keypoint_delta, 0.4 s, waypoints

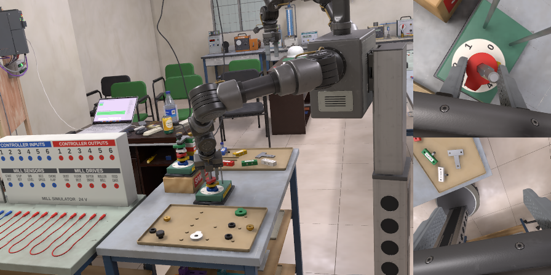R 298 258 2227, 0 100 0, 46 0 89, 110. L -61 652 1695, -1 90 43, 100 -1 4, 41. Base. Camera 746, -3 27 96, 99 12 0

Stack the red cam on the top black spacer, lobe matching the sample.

R500500500 L500500500513500501487501500 B500500500
